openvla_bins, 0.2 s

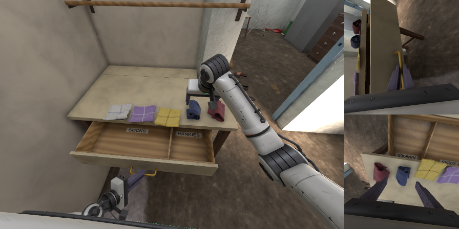R 128 -55 606, 4 28 96, -100 -7 7, 99. L -150 304 660, 48 -15 86, -5 98 20, 11. Base. Head 6 49. Camera 1354, 0 -66 -75

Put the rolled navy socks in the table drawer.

128 128 128 128 128 128 198 128 131 126 128 128 128 0 128 128 128 128 128
